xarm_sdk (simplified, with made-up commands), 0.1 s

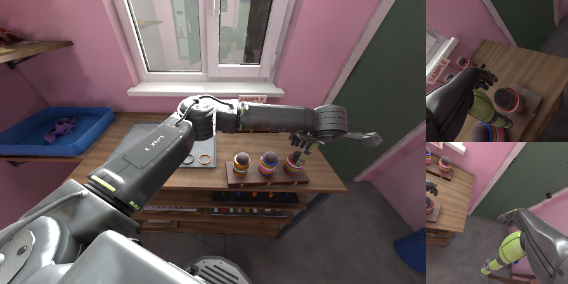R 451 -386 354, 0 0 -100, 100 0 0, 96, tips 15 -12 123, 21 106 124, 4 106 125, -13 107 122, -28 104 102. L 544 -127 127, 0 0 -100, -100 7 0, 86, tips 15 5 125, 21 -97 126, 3 -96 126, -12 -91 123, -28 -98 105. Base. Head 23 43. Camera 99 29 511, 67 29 -68, 39 -92 0
right.set_servo_cartesian([450.6, -385.7, 354.0, -179.9, -0.1, 90.1])
right.set_gripper_position(850)
right.move_thumb(14.9, -12.0, 123.1)
right.move_index(21.1, 105.6, 124.2)
right.move_middle(3.9, 106.3, 125.3)
right.move_ring(-12.5, 106.7, 121.6)
right.move_little(-28.1, 104.4, 102.2)
left.set_servo_cartesian([544.5, -126.7, 127.0, 179.7, 0.1, -93.8])
left.set_gripper_position(764)
left.move_thumb(14.9, 4.7, 124.8)
left.move_index(21.1, -97.3, 126.0)
left.move_middle(3.5, -95.7, 126.0)
left.move_ring(-12.2, -91.0, 123.2)
left.move_little(-27.7, -98.4, 105.5)
base.move(0.0, 0.0, 0.0)
head.move(22.9, 43.0)

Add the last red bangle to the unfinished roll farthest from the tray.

right.set_servo_cartesian([450.3, -385.4, 354.3, -179.9, -0.1, 90.1])
left.set_servo_cartesian([527.3, -110.4, 169.8, 179.7, 0.1, -93.8])
left.set_gripper_position(850)
left.move_thumb(15.0, 12.4, 123.4)
left.move_index(21.0, -105.7, 124.4)
left.move_middle(3.5, -105.9, 124.5)
left.move_ring(-12.1, -106.1, 121.2)
left.move_little(-27.7, -104.4, 102.5)
base.move(0.0, 0.1, 0.0)
